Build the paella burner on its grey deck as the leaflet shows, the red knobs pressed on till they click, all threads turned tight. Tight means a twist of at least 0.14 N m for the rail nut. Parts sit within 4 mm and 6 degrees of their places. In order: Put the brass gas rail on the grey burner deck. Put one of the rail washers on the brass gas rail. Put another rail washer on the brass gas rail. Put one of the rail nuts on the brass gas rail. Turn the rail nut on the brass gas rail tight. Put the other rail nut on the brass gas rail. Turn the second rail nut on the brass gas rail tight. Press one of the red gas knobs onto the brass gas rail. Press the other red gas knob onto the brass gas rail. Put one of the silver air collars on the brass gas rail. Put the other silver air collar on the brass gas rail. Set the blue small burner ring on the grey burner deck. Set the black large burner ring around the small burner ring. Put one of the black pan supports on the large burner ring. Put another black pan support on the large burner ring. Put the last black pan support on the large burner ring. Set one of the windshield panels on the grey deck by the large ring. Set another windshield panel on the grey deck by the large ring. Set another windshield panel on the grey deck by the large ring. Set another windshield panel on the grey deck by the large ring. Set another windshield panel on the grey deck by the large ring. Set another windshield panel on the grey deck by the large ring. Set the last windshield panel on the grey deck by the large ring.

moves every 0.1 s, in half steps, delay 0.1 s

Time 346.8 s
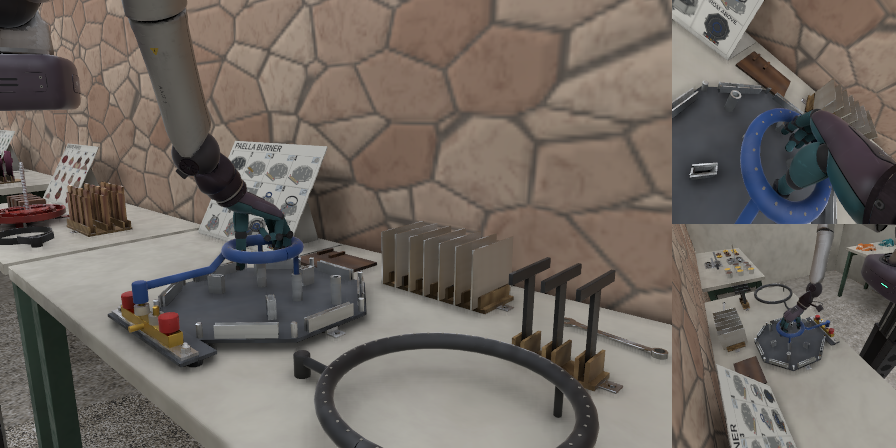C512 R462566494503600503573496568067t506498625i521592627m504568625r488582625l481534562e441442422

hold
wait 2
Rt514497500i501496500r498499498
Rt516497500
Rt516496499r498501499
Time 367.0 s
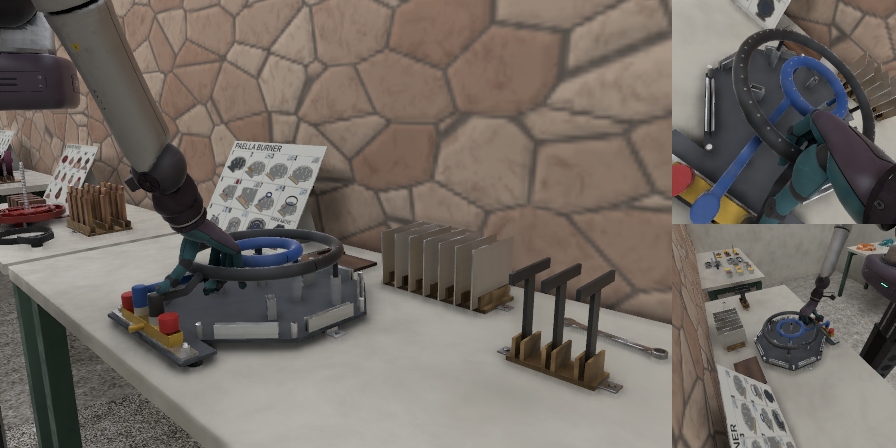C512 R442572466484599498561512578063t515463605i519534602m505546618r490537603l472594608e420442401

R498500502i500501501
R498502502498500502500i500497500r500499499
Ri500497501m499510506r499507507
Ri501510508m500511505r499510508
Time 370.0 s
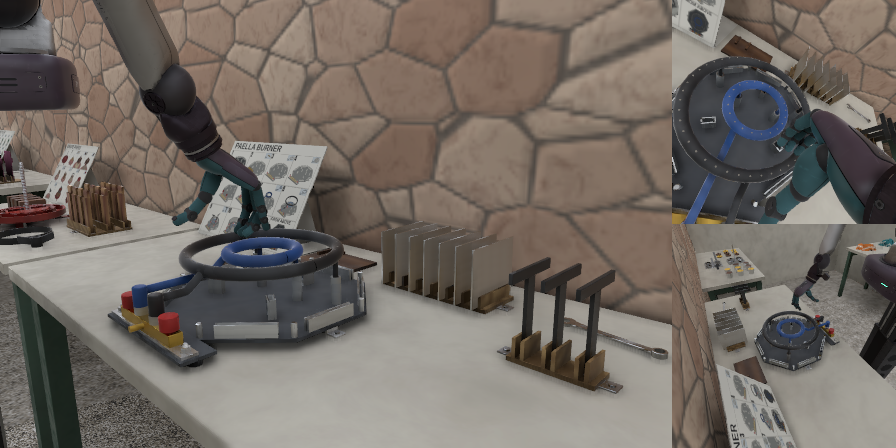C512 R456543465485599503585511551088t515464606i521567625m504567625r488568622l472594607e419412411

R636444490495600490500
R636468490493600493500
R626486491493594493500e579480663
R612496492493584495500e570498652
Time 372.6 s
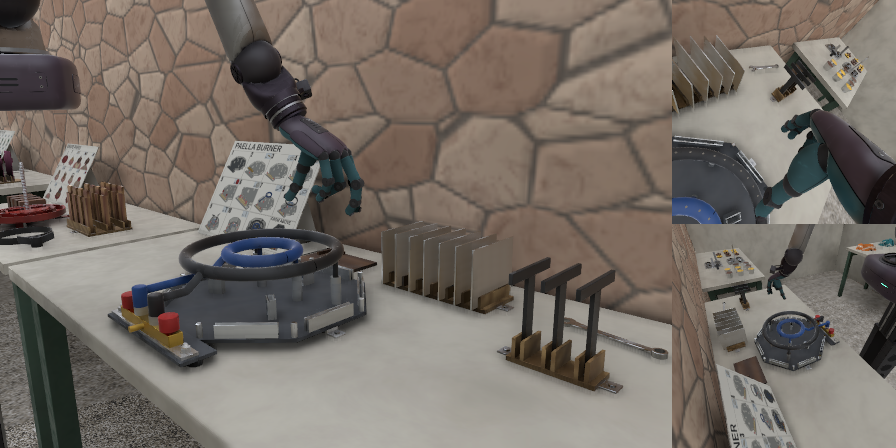C512 R495535462497600505590505457096t517481620i523600626m506596627r488540586l479544596e439400455

Rr501501489l499501477
Rt499502501i500501500l500501494
Rl501500498
Rr500500499l501500498 B500495502
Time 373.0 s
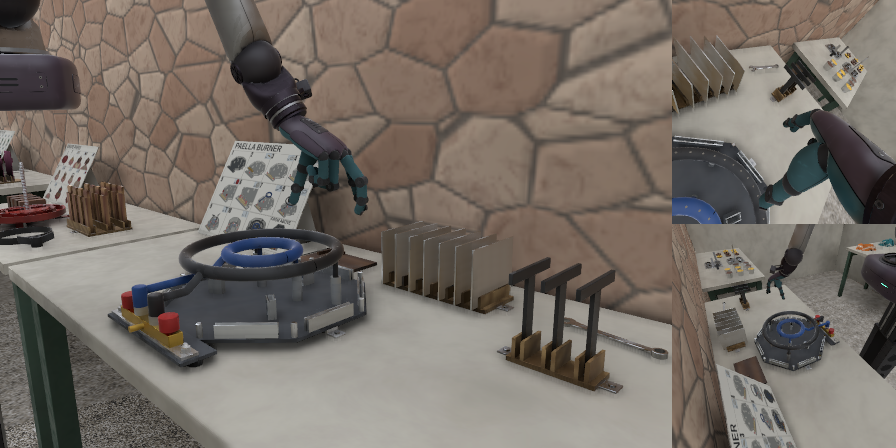C512 R495535462497600505590505458096t515487623i524605625m506607625r490540567l478539562e439400455

B500486507
Rl500500498 B500475512
Rl500500499 B499466516
B499457520
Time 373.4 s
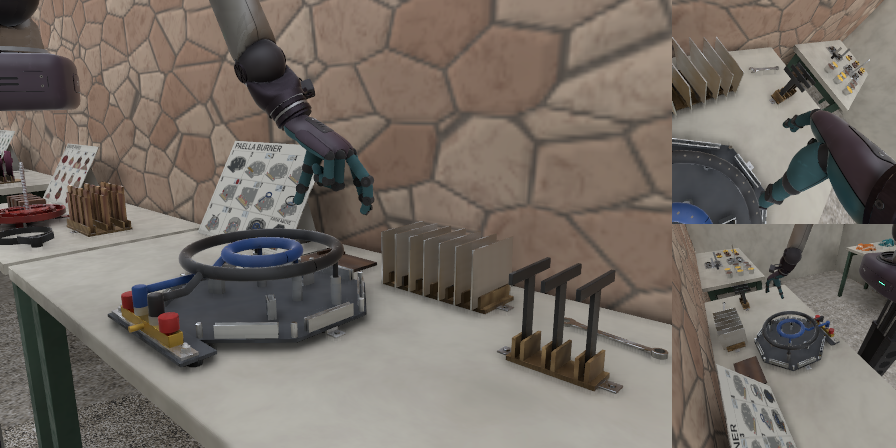C512 R497535459497600505591504460096t515488623i524604625m506607625r490540566l479539560e441400452

B500450525
B500443528
B500438530
B500434532
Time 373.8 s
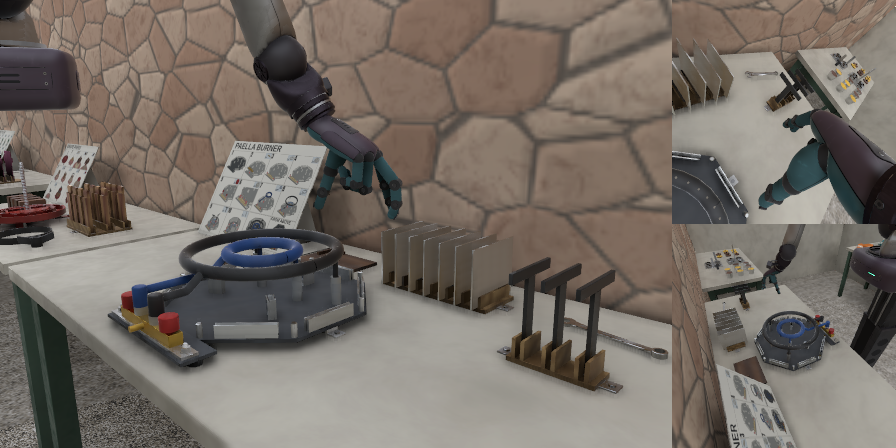C512 R507535450497600505594505467096t515488623i524604625m506607625r490540566l479539560e451400439

B501432533
B501432533
B500433533
B500435532
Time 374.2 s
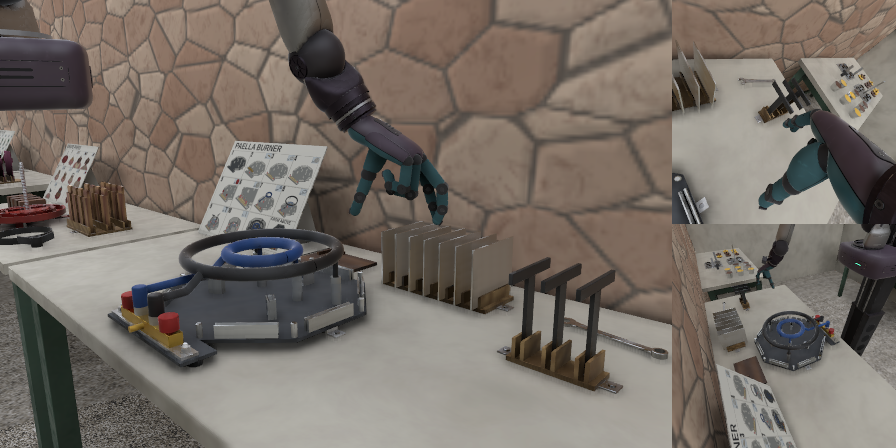C512 R522535438496600505597505476096t515488623i524604625m506607625r490540566l479539560e466400423

B500439530
B500444527
B500450524
B500458520
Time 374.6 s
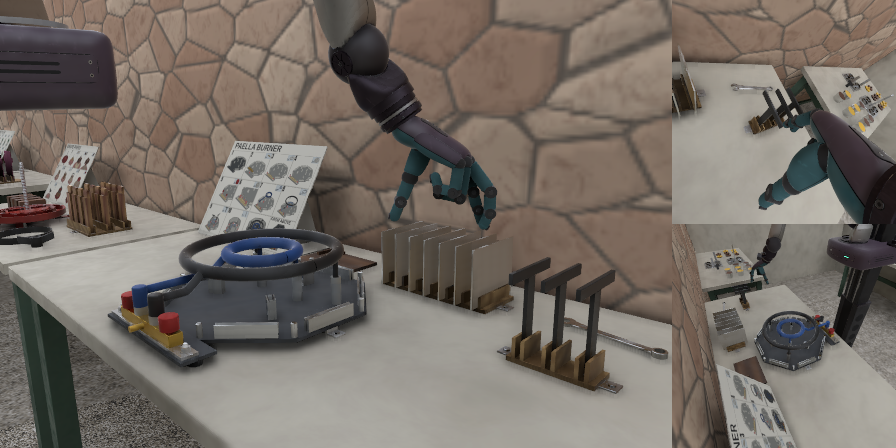C512 R535535429496600504599505485096t515488623i524604625m506607625r490540566l479539560e481400409

B500467516
B500477511
B499487507
hold
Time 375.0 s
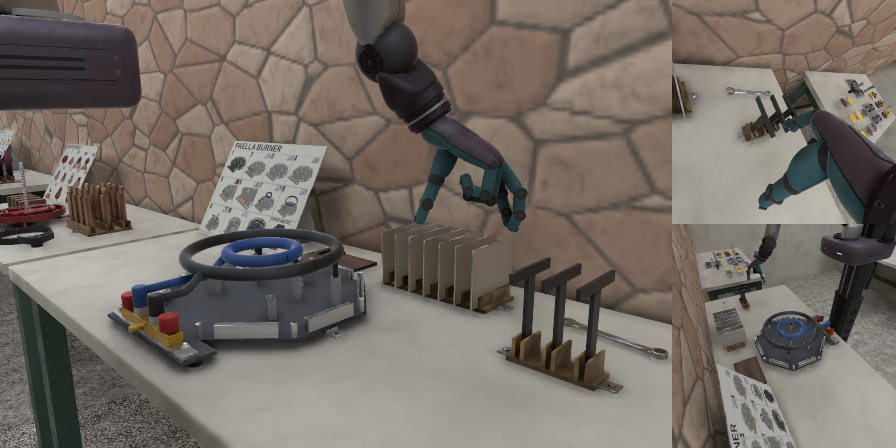C512 R542535426496600504599505489096t515488623i524604625m506607625r490540566l479539560e491400402

hold
hold
hold
hold
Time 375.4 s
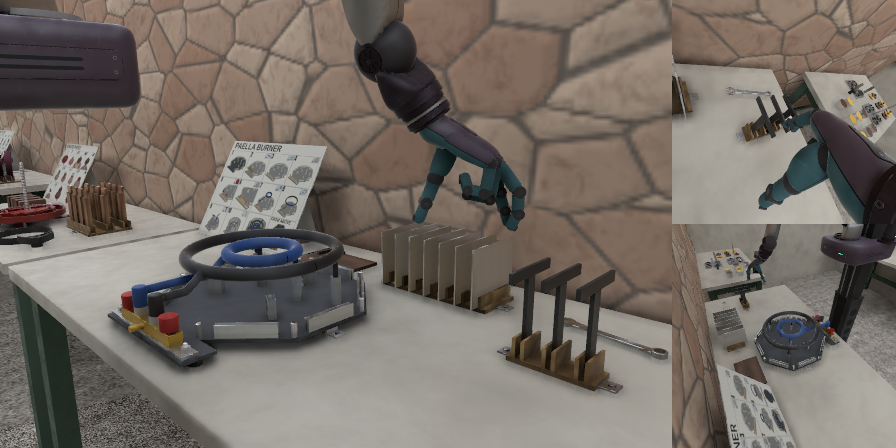C512 R541535426496600504599505489096t515488623i524604625m506607625r490540566l479539560e491400402

hold
hold
hold
R500484500500502500500t500509501i500490500m500490500
R506476501500506500500t500512501i500488500m500488500
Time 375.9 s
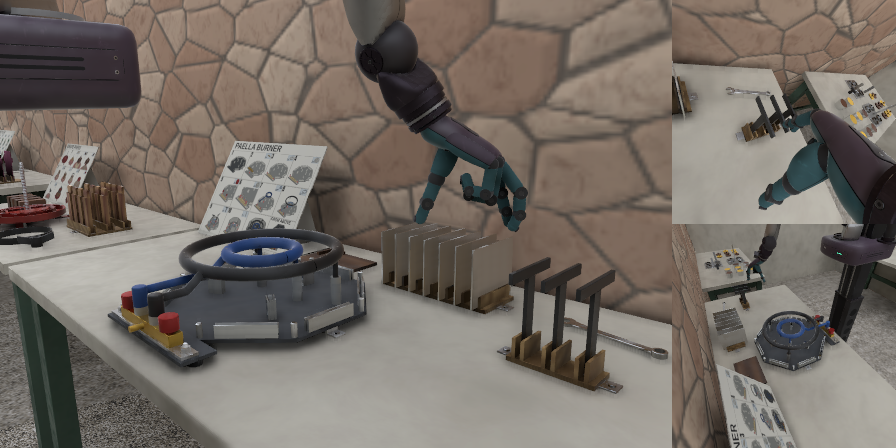C512 R542535426496600504599505489096t515488623i524604625m506606625r490540566l479539560e491400401

R519478504498518498500t500514501i500488500m500488500
R537490510498532498500t500511500i500488500m500488500e494506561
R562506518496550496500t500512500i500487500m500488500e509532569
R581518524496566496500t500512500i500488500m500488500e525558566
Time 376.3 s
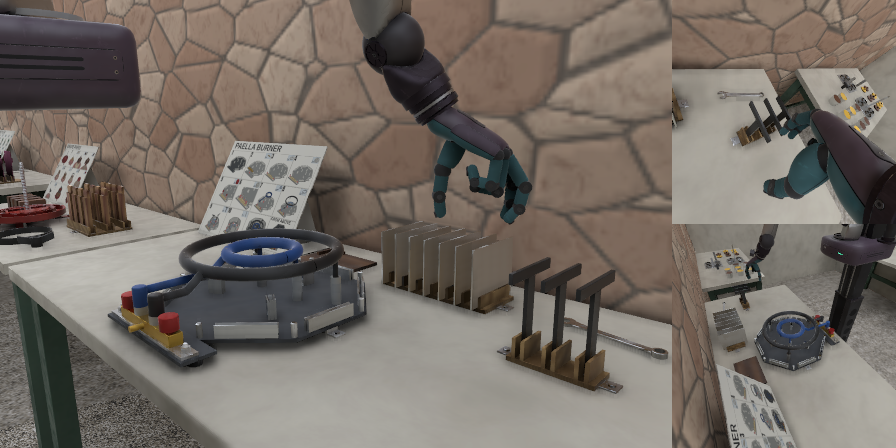C512 R545532427497600504598504478067t515505624i524586625m506589625r490540566l479539560e489398406

R589524529494576497500t500512500i500488500m500488500e538578552
R587526529494578499500t500510500i500488500m500488500e542592540
R573532525496568498500t500509500i500489500m500488500
R554538521496554500500t500510500i500495500m500490500
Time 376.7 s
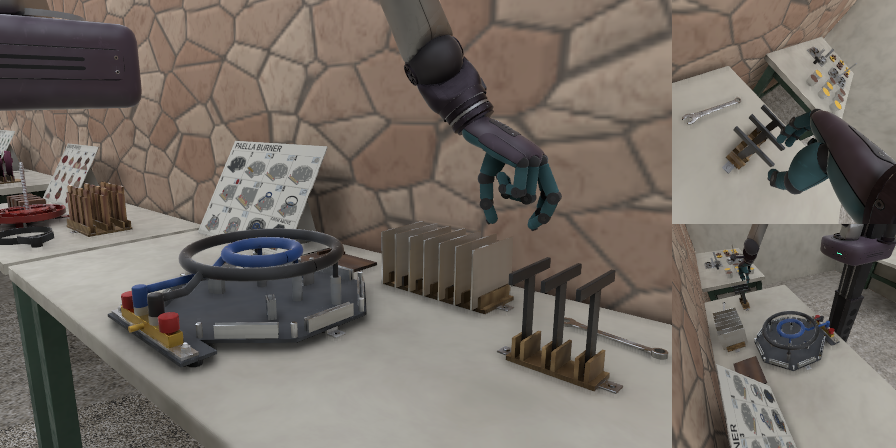C512 R560536431500600501582501443037t515519625i524570625m506573625r490540566l479539560e494409415

R533542511498534500500t500508500i500497500m500495500
R517542506498520500500t500504500m500497500
R506530501t500502499i500497499m500498499
R500516500t500508498i500495499m500495499r500500498l500500498
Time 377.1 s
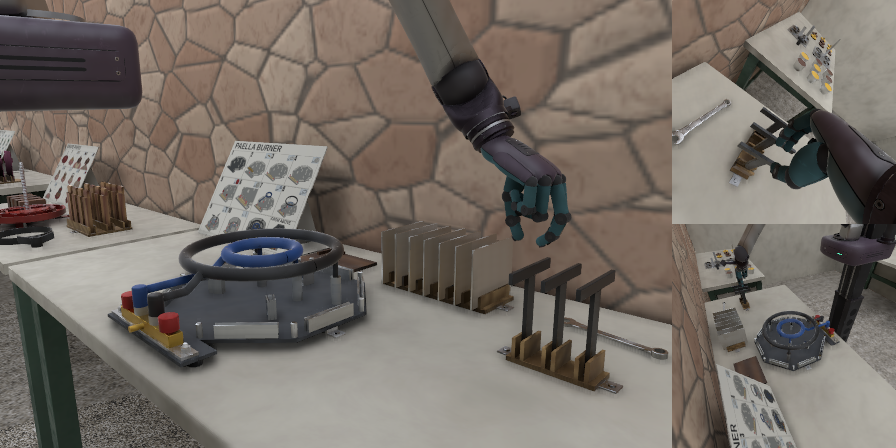C512 R566543433500600500569500428023t515528625i524565625m506565625r490540566l479539560e499421418

Rt500501500i500500501m500499500r500500499l501500500
Ri500502501m500501501r500500501
Rr500500501l500500501
hold
hold
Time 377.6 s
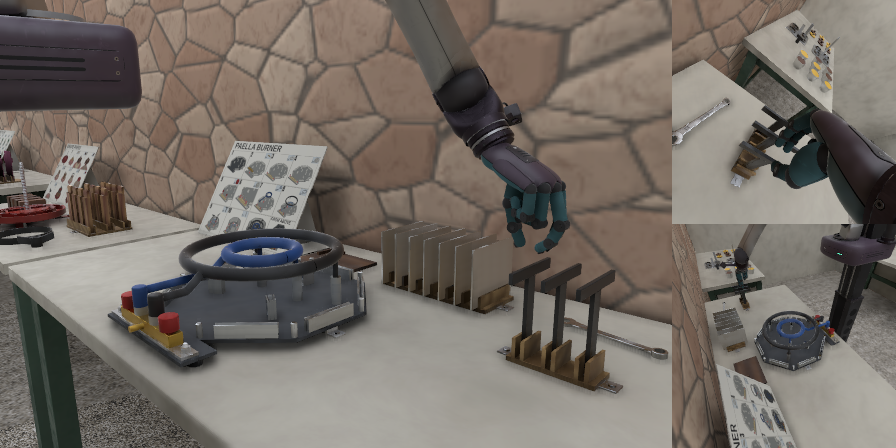C512 R566545433500600500569500427021t515529624i524565626m506564626r490540566l478539560e500424419

hold
hold
R498496500
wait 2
R498508500
R500522500
R500538500502498500500
R500548500
R498546500
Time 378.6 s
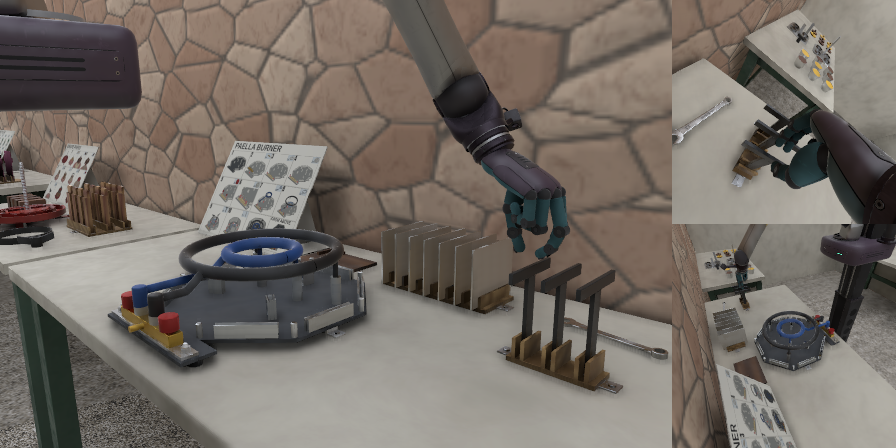C512 R566548433500600500569500427021t515529624i524565626m506564626r490540566l478539560e500426420

R498538500
R498522500
hold
hold
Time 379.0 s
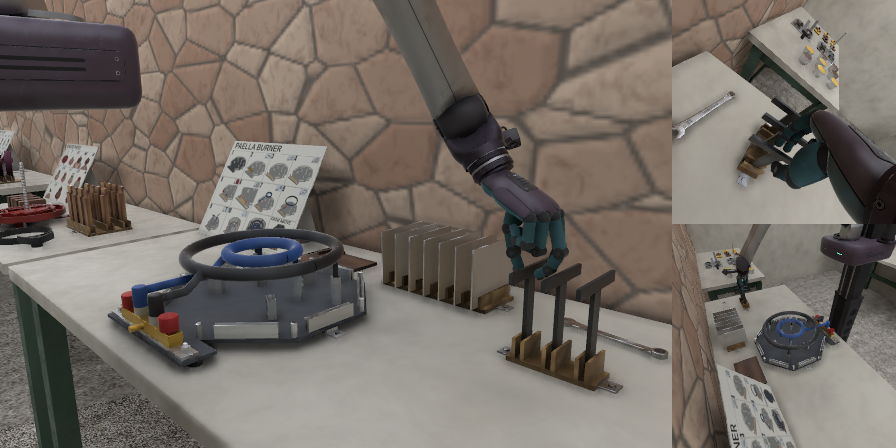C512 R566555433500600500569500428021t515529624i524565626m506564626r490540566l478539560e501432421

R498498498
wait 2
Rt500505500i500494500m500494500
hold
Rt500505500i500493500m500494500
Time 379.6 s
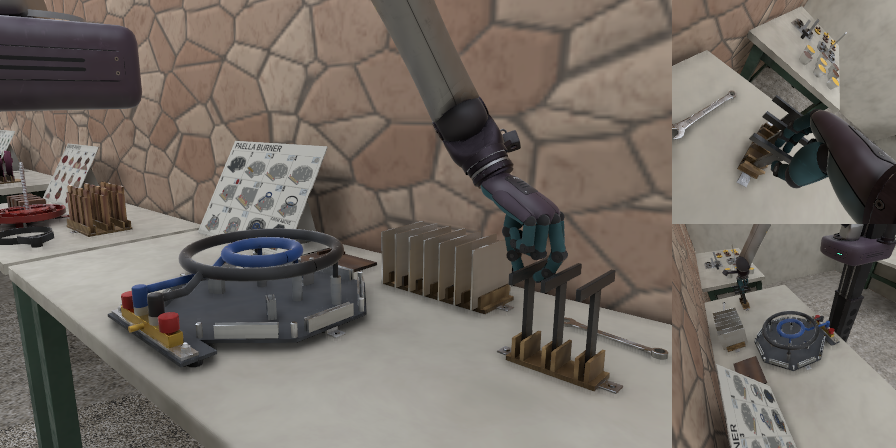C512 R566555433500600500569500428015t515531624i524562626m506561626r490540566l478539560e502432421

Rt500504500i500493500m500494500
Rt500504500i500493500m500494500
Rt499504500i500493499m500494499
Rt500503499i499497499m500498499
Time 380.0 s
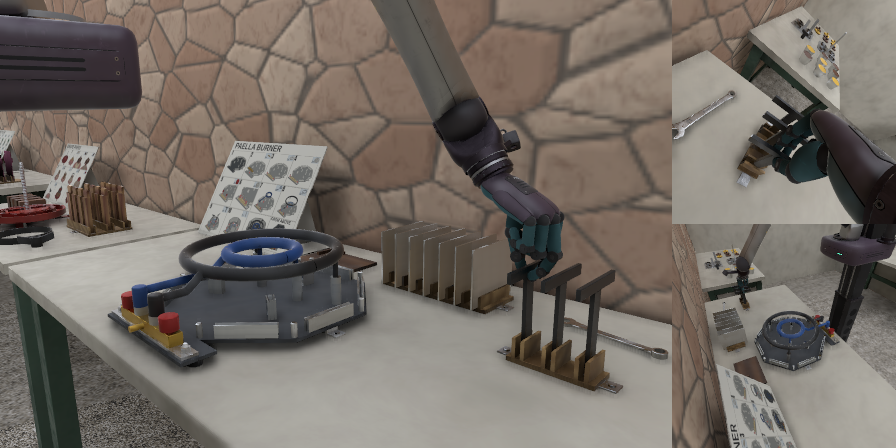C512 R566555433500600500569500428004t515535625i524554626m506554626r490540566l478539560e501432421

Rt501511496i498495498m499496497r500500498l501500498
Rt502518493i498492497m499493496r500500497l501500497
Rt502520493i498491496m499492496r500500497
R498486498t502519493i498489496m500491496r500500497l501500497
R498468498r500500497
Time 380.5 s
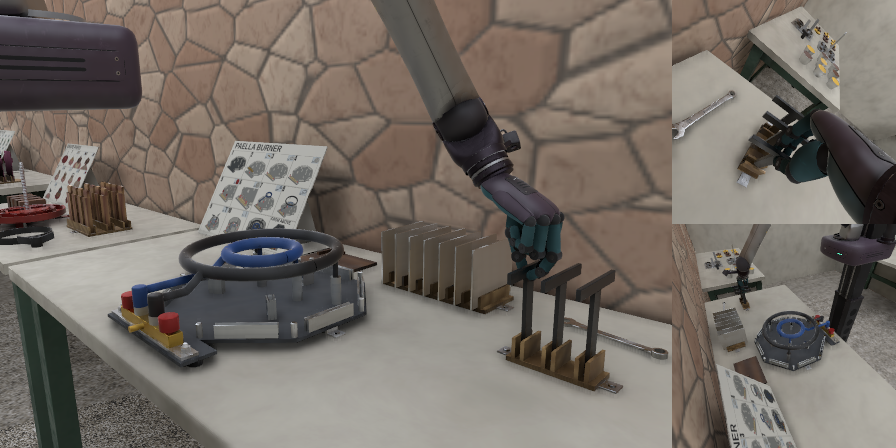C512 R566555433500600500569500428001t515537624i524553626m506554625r490540563l479539557e502432421

R498446500r500500497l501501498
R498426500r500500497l500500498
R492412503500498500500
R483400506500494500500m498490495r500501497l500500498
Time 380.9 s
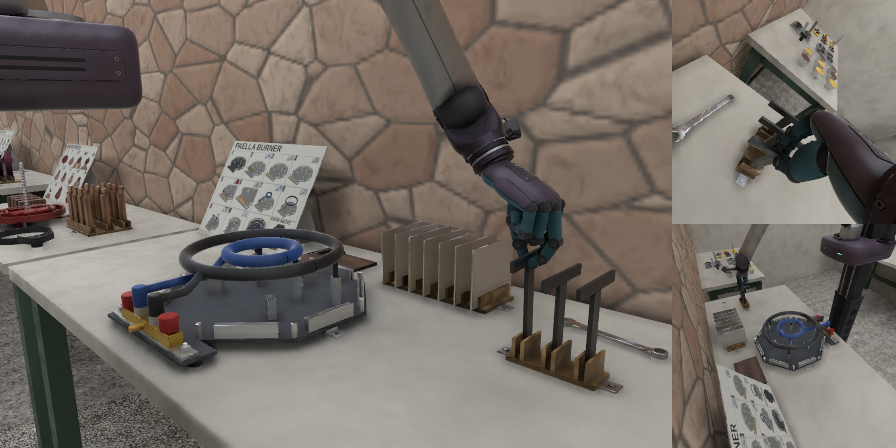C512 R566549433500600501569500428001t515537624i525552626m507554626r490540560l479539554e501427420

R456400521500480500500
R420410538500464500500e447394512
R385424558498446500500r499501499l500501499
R360436569498436500500
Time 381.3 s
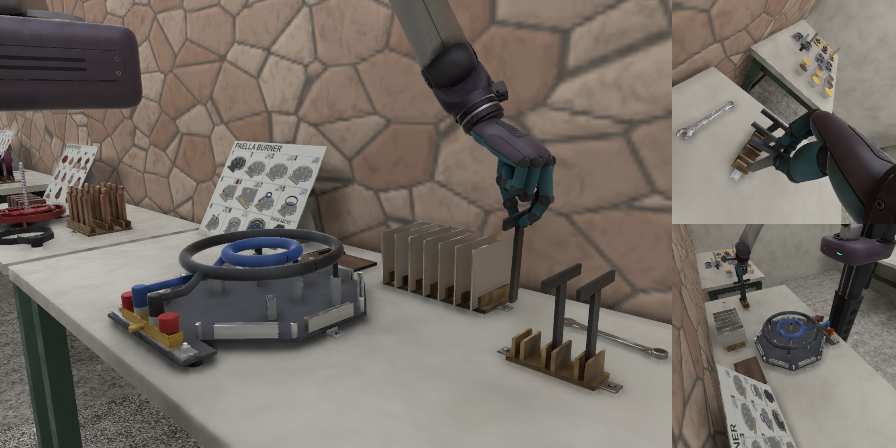C512 R562535436500600501575500434001t515537624i525552626m506554626r490541557l479539552e495413418

R349442574498432500500
R345446574500430500500t503519493r500502499l500501499
R343448577500428500500
R343452577500428500500
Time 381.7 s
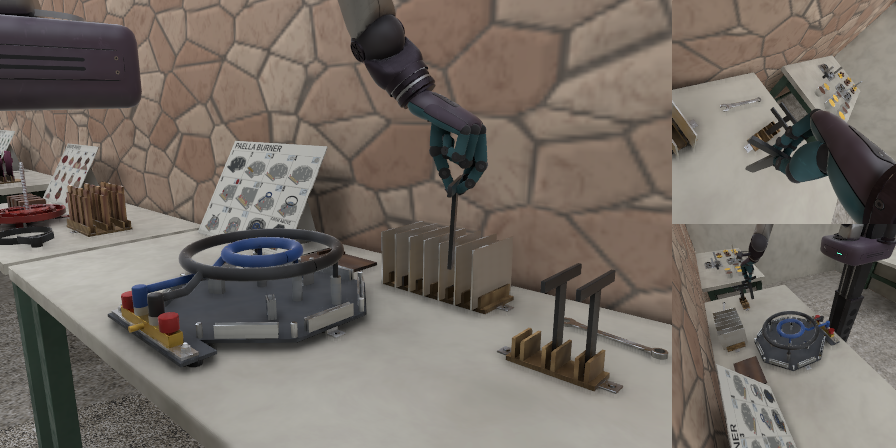C512 R540525448501600500593499464001t515537624i525552626m506554626r490542556l478541551e483397423

R343456577500426500500
R341464577500426500500e445452498
R341470577502426500500
R341476579502426500500
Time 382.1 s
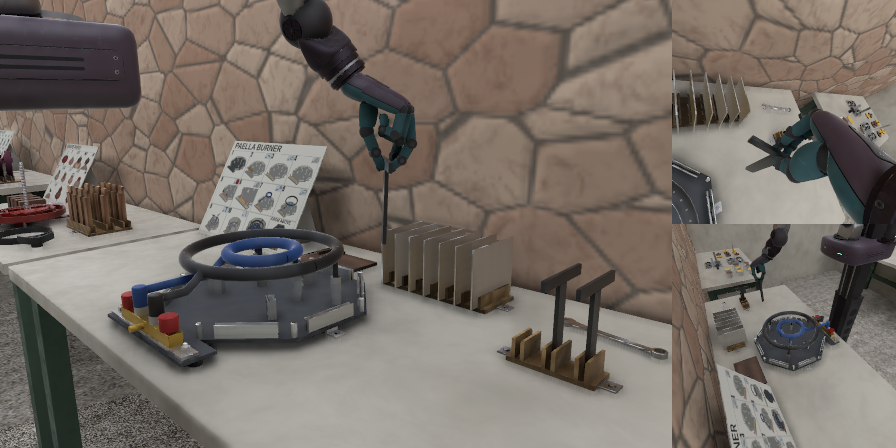C512 R515519460502600500600498504001t515537624i525552626m506554626r490543556l478541551e472386425

R341484579502424500500
R339490579500424500500
R339498579500424500500e489504525
R339504579502424500500e496514535
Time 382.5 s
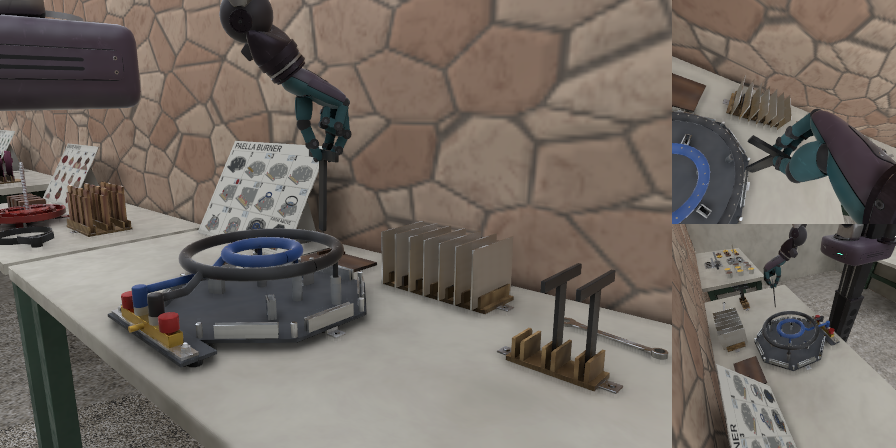C512 R490516473502600501590498543001t515537624i525552626m506554626r490543556l478541551e466383426

R341510579502426502500e500522542
R341512579502426502500
R343516577502426502500
R347520574502428500500
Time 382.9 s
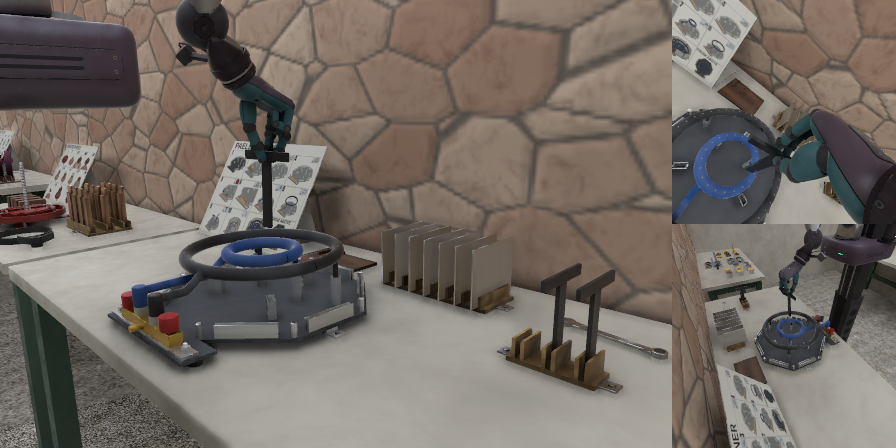C512 R465518486502600502566498575001t515537624i525552626m506553626r490543556l478541551e465385433

R366538564502436500500
R394562549502450502500
R429576533502466502500i496489495e533594571
R461576516e538592556
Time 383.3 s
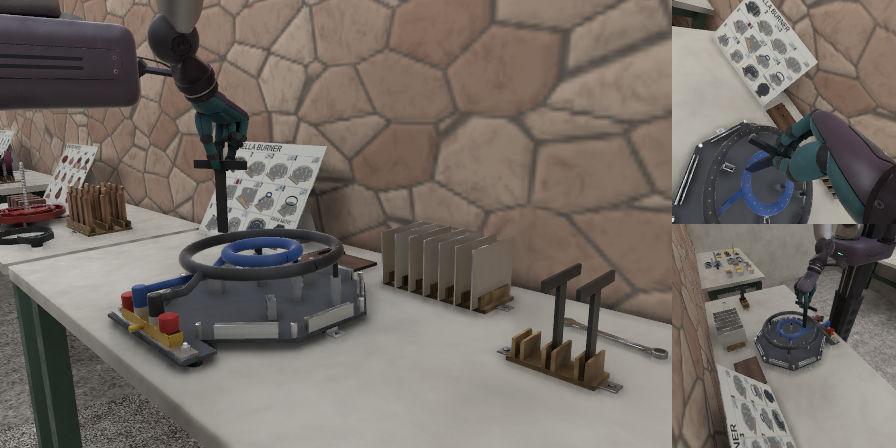C512 R443524497501600503535497594001t515537624i525552626m506553626r490543556l478541551e464393444

R484558504
R496532498
hold
hold
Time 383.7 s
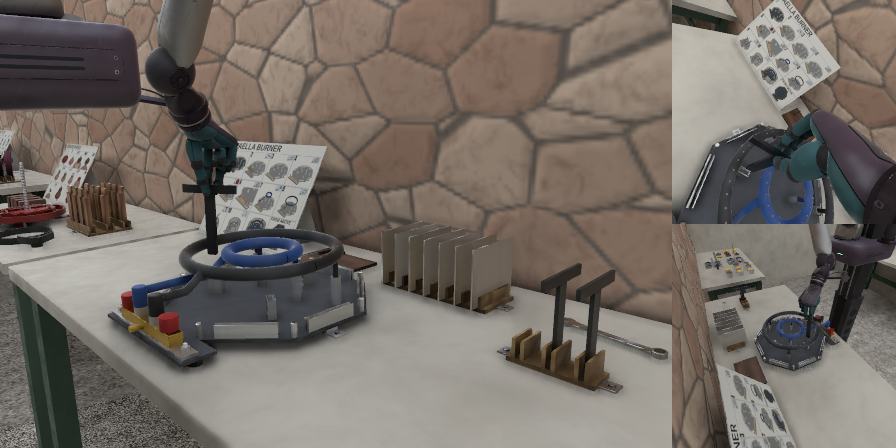C512 R439534500500600503527497596001t515537624i523553626m506553626r490543556l478541551e469405451

hold
hold
hold
hold
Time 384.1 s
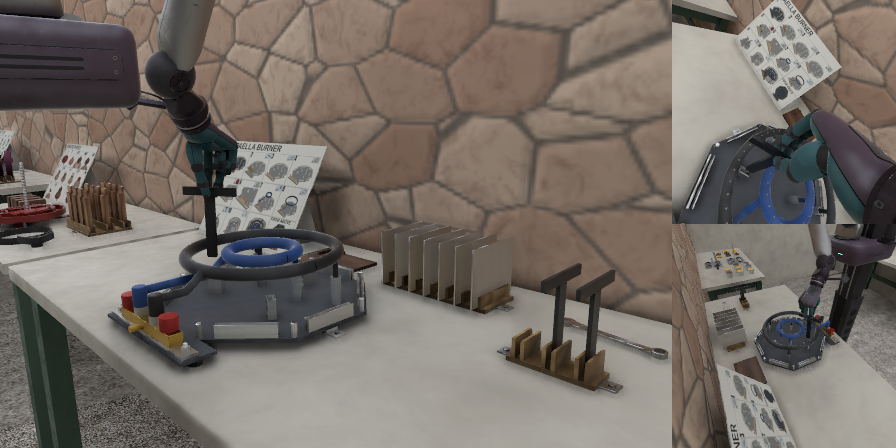C512 R439535500500600503527497596001t515537624i523553626m506553626r490543556l478541551e469406452

R502496496
hold
hold
hold
hold
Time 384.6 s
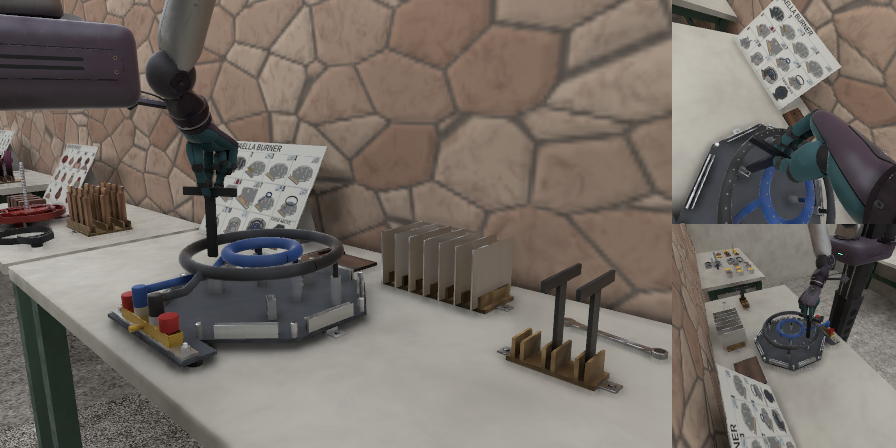C512 R439535500500600503527497596001t515537624i523553626m506553626r490543556l478541551e470406451

R500508496
R500520496502502498500
R500536498502504498500
R500544498502504498500
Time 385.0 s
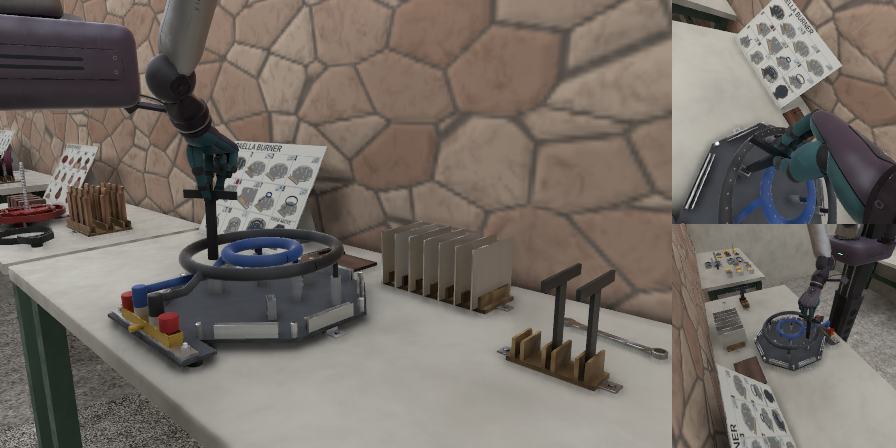C512 R439537499501600504528496596001t515537624i523553626m506553626r490543556l478541551e470407452

R500542498502504498500
R500536496
R500528496
R500526496
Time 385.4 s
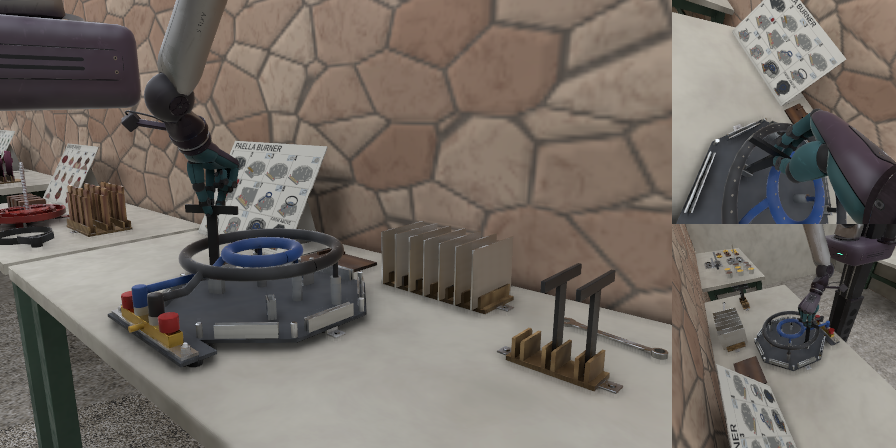C512 R439544500502600504530495595001t515537624i523553626m506553626r490543556l478541551e471415456

R500528496
R500534496
R500534498
R500532496
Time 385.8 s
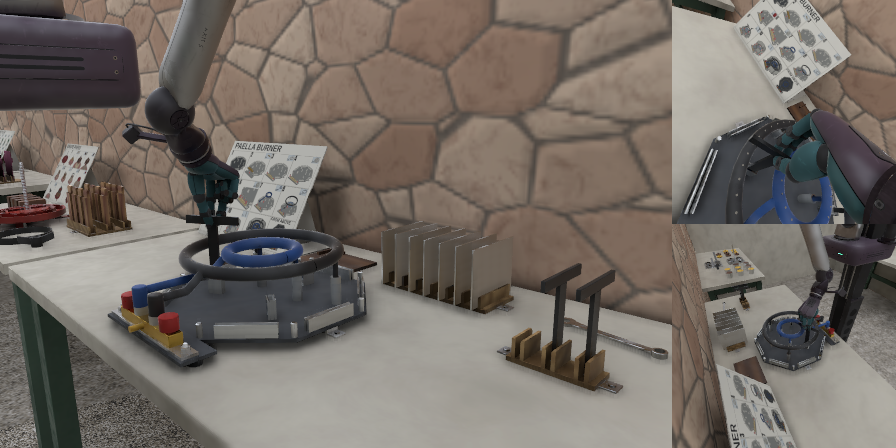C512 R439549500502600504530495595001t515537624i523553626m506553626r490543556l478541551e472420458

R500520498e509528505
hold
hold
hold
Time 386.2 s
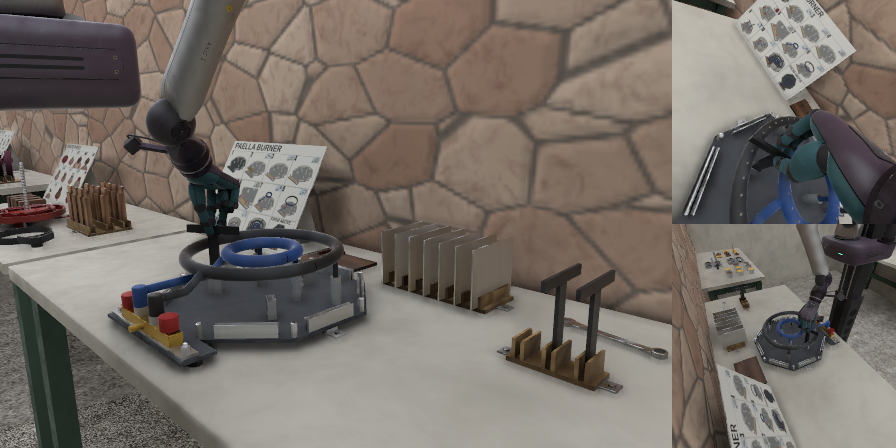C512 R439553500502600504530495595001t515537624i523553626m506553626r490543556l478541551e473425460

hold
R500498496t501510497i499495498m500496498
Rt500499500i500499500m500499500
Rt500498500i500502500m500502500
Rt500496500i500504500m500504500
Rt500491499i500512500m500512499r500499502l500499501
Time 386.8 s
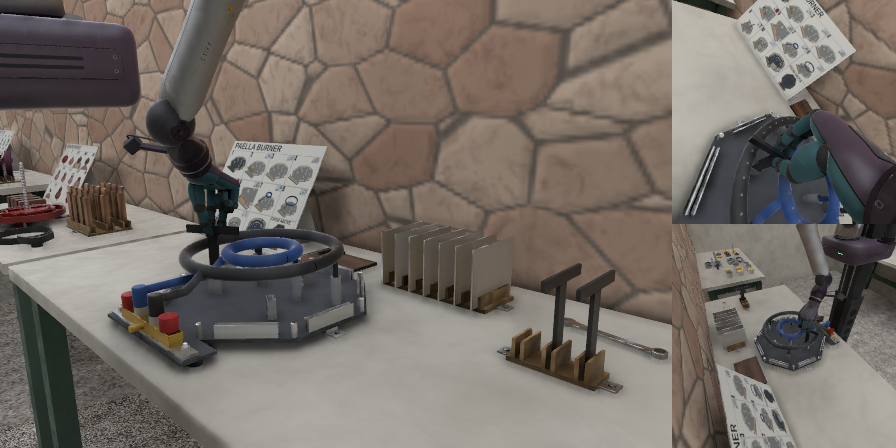C512 R439553500502600504530495595005t515535624i523554626m506555626r490543556l478541551e473425460

Rt500492500i500511500r500497503l501497503
Rt500497500i500507499m500506500r500498506l501498505
Rr500499504
R502488498
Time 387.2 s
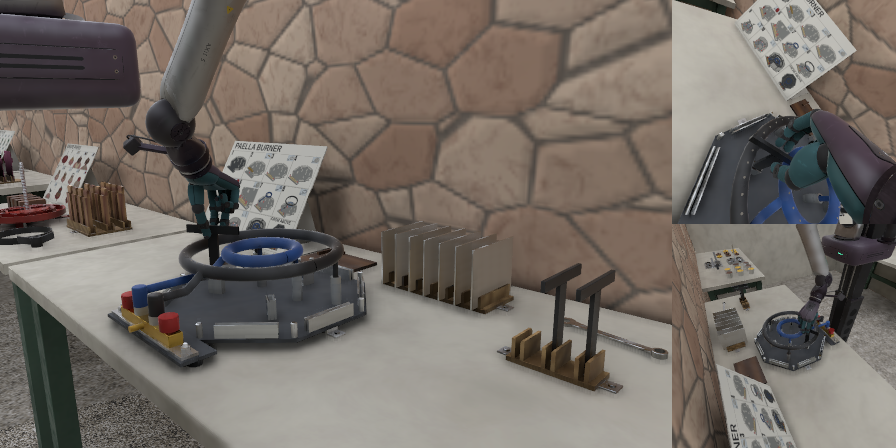C512 R439553500502600504530495595023t515528624i523565625m506565625r490540561l479539555e473426460

R502470498i500499500r500500502l500500502
R500442498
R500412496r500500502
R500384498r500500502l501500502
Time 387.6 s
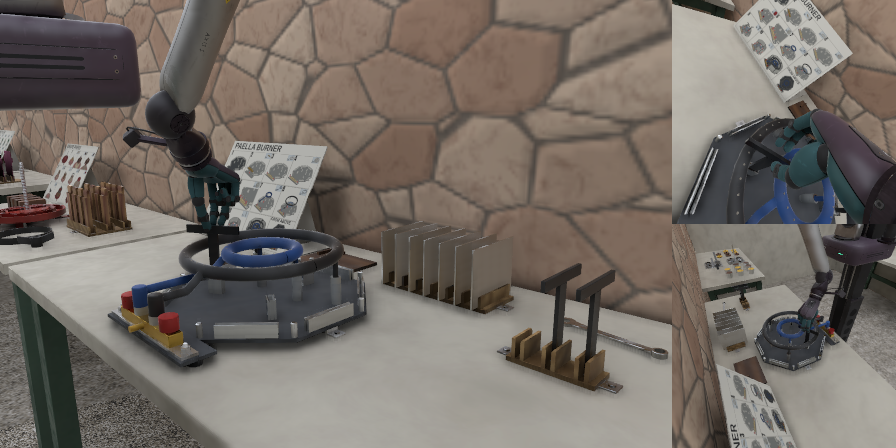C512 R439548500502600505530495595021t515529624i523565625m506565625r490540563l478539557e473422459

R500362498r500500502
R500354496r500500502e448354423
R500360496
R497386494
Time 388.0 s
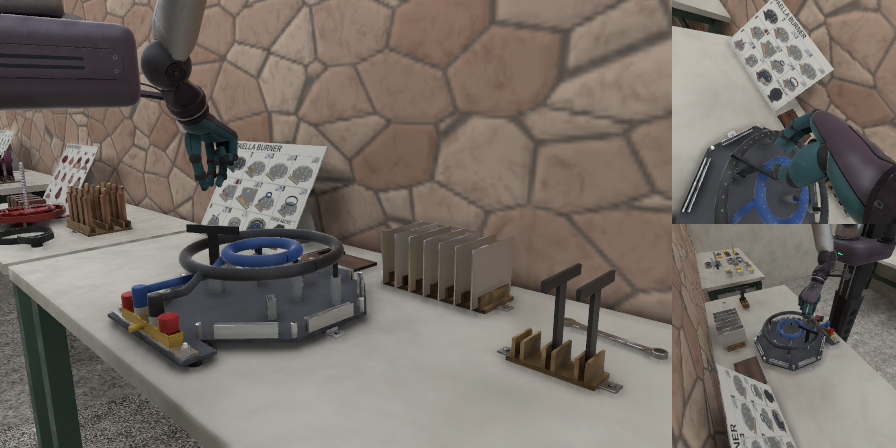C512 R439528500502600505530495595021t515529624i523564625m506565625r490540566l479539559e467402450

R498420496
R498454498
R500476498
hold
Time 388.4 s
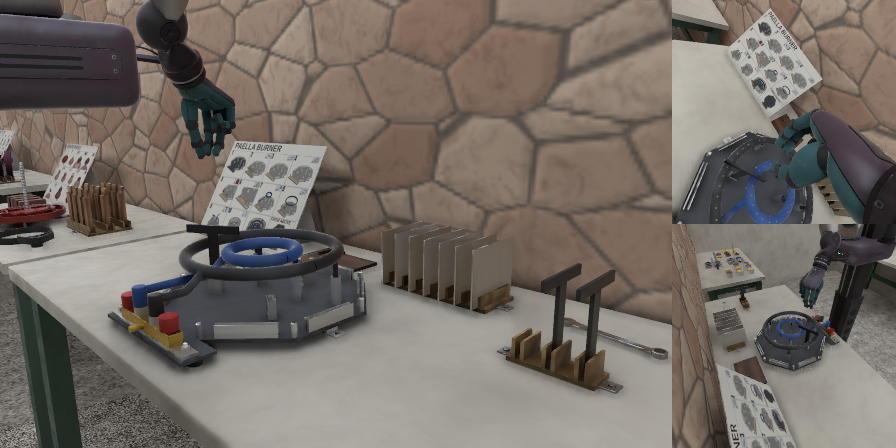C512 R439516500502600505530495595021t515529624i523564625m506565625r490540566l479539559e459387441

hold
hold
hold
hold
R500502496
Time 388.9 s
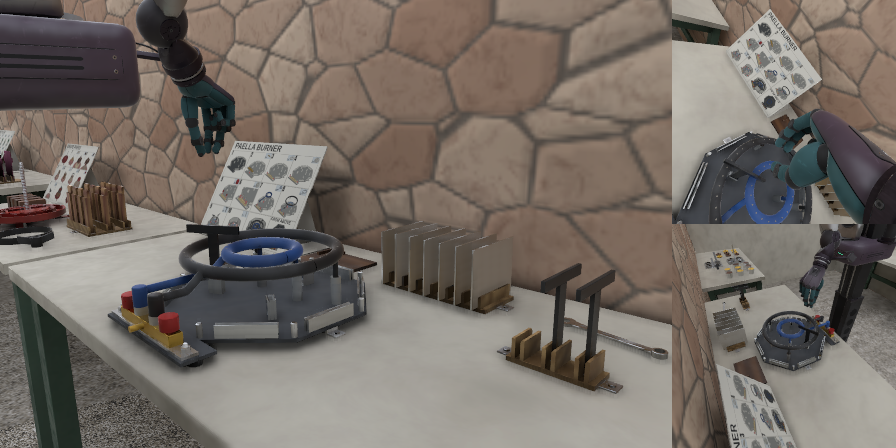C512 R439515500502600504530495595021t515529624i523564625m506565625r490540566l479539559e459386440

R500514496e504518500
R500532496e504536500
R500550498e504554502
R500564498e507566507
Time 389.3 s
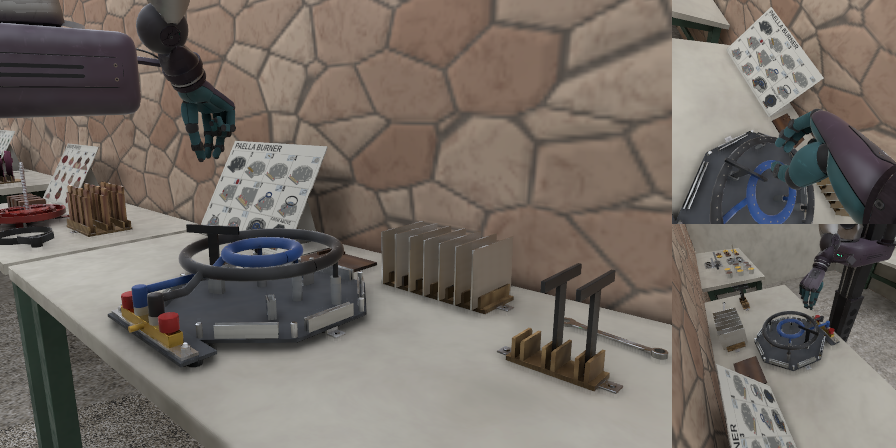C512 R439519500502600504530495595021t515529624i523564625m506565625r490540566l479539559e459388440

R502564498e507566505
R502560496e504564504
R500554496e502558500
R500548496e498552496
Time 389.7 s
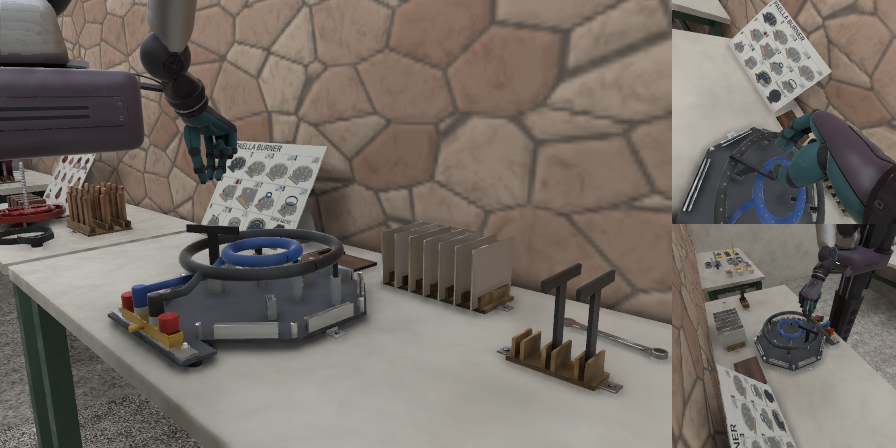C512 R439529500502600504530495595021t515529624i523564625m506565625r490540566l479539559e460398441

R500538496e491542491
hold
hold
hold
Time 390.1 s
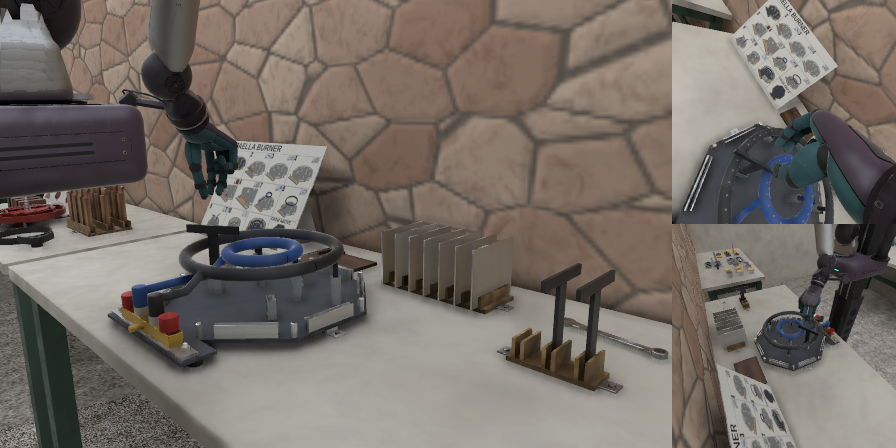C512 R439535500502600504530495595021t515529624i523564625m506565625r490540566l479539559e459406440

hold
R504486496500502500500
R513474491500506500500
R536472476500516500500
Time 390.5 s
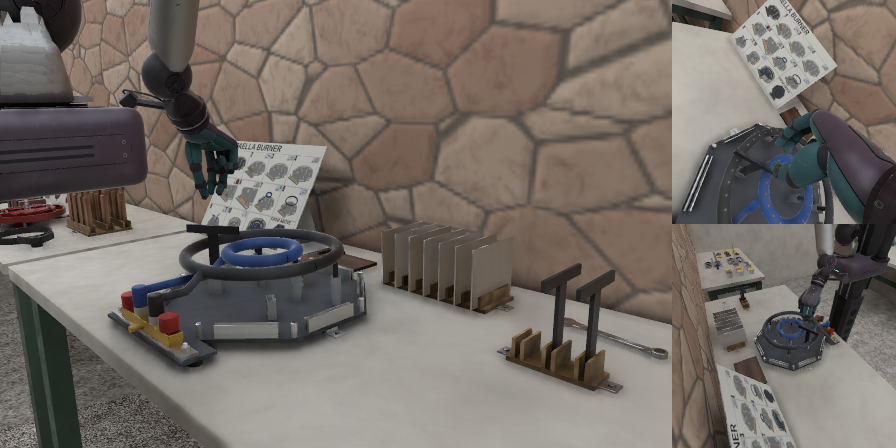C512 R439534500502600504530495595021t515529624i523564625m506565625r490540566l479539559e459406439

R566482461500528500500
R601494443500544500500
R627502429500556500500
R642504419498564502500e530494455
